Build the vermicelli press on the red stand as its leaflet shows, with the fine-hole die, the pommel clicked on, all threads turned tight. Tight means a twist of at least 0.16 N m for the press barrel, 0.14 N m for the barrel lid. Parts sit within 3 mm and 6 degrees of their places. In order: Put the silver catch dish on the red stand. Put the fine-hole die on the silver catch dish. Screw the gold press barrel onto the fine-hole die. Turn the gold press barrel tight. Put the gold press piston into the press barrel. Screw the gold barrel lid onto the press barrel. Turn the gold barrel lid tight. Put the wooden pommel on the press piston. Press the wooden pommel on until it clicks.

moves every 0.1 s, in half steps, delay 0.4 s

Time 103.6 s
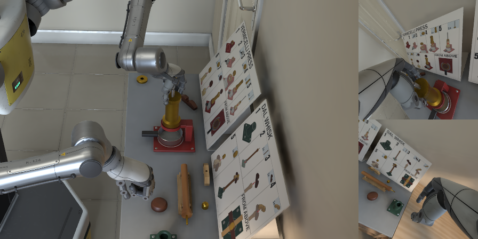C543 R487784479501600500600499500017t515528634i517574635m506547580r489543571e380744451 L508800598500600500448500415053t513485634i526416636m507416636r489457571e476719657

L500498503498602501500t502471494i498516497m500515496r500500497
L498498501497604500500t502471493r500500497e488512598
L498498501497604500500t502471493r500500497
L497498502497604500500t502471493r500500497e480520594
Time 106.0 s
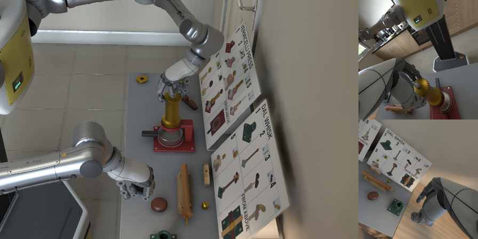C543 R487784479500600500600500500017t515528634i517574635m506547580r489543571e380744451 L508801598500600499596500528048t513482634i527418635m507418635r489453560e482743668

Lt501471493
Lt501471493
Lt501471493
Lt501471493
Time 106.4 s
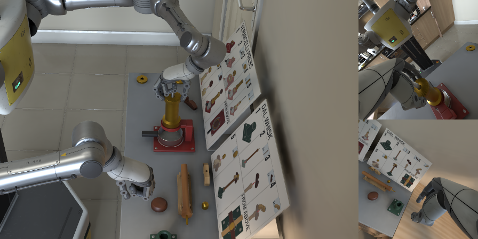C543 R487784479500600500600500500017t515528634i517574635m506547580r489543571e380744451 L508801598500600499600500490048t513482634i527418635m507418635r489453560e483744661

L497496502t501471493
Lt501471493
Lt501471493
Lt501471493
Lt501471493
Lt501474495i498513498m499513497
